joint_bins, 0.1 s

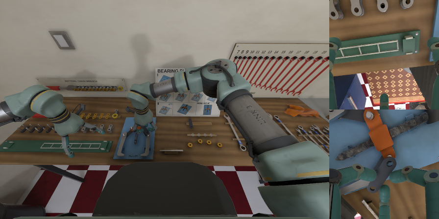R joints 98 -5 -111 87 -105 82 -61, 455 103 58, 0 0 -100, 58 -82 0, 22, tips 0 -22 132, 15 10 132, -15 10 132. L joints 90 77 -93 125 -125 105 -54, 378 383 100, 0 0 -100, 37 -93 0, 142, tips 0 82 147, 71 -41 147, -71 -40 147. Torso joints 330. Base. Head 0 46. Camera 121 4 567, 69 0 -73, 0 -100 0

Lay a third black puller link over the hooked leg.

128 128 128 128 128 128 128 35 128 128 128 128 128 128 128 128 128 128 128 128 128 128 128 128 255 128 128 128 128 128 128 128 128 128 128 128 128 128 128 128
